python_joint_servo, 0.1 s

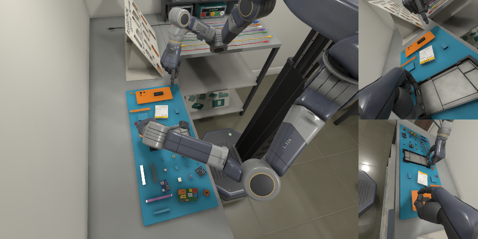R joints 72 33 -67 115 55 -103 -35, 374 -229 894, -11 -15 -98, 56 81 -19, 0, tips 33 78 94, 29 110 121, 5 40 64, -10 37 59, -22 38 55. L joints 29 54 -72 69 79 -67 -54, 524 47 825, 0 -1 -100, -14 99 0, 4, tips 17 -33 106, 18 -59 108, 7 -43 68, -10 -41 61, -21 -40 55. Torso joints 576. Base. Camera 553 447 1518, -18 -55 -82, -97 24 5
right.servo_j([1.259, 0.581, -1.170, 2.011, 0.957, -1.791, -0.608])
right.gripper.move(0.000)
right.move_thumb(0.033, 0.078, 0.094)
right.move_index(0.029, 0.110, 0.121)
right.move_middle(0.005, 0.040, 0.064)
right.move_ring(-0.010, 0.037, 0.059)
right.move_little(-0.022, 0.038, 0.055)
left.servo_j([0.503, 0.938, -1.255, 1.200, 1.387, -1.172, -0.942])
left.gripper.move(0.004)
left.move_thumb(0.017, -0.033, 0.106)
left.move_index(0.018, -0.059, 0.108)
left.move_middle(0.007, -0.043, 0.068)
left.move_ring(-0.010, -0.041, 0.061)
left.move_little(-0.021, -0.040, 0.055)
torso.move(0.576)
base.move(0.000, 0.000, 0.000)

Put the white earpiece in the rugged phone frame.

right.servo_j([1.260, 0.580, -1.170, 2.013, 0.957, -1.791, -0.608])
right.move_thumb(0.033, 0.078, 0.095)
right.move_index(0.029, 0.109, 0.121)
right.move_little(-0.022, 0.037, 0.055)
left.servo_j([0.485, 0.954, -1.239, 1.139, 1.421, -1.195, -1.019])
left.gripper.move(0.001)
left.move_thumb(0.017, -0.034, 0.105)
left.move_index(0.018, -0.056, 0.106)
left.move_middle(0.007, -0.043, 0.069)
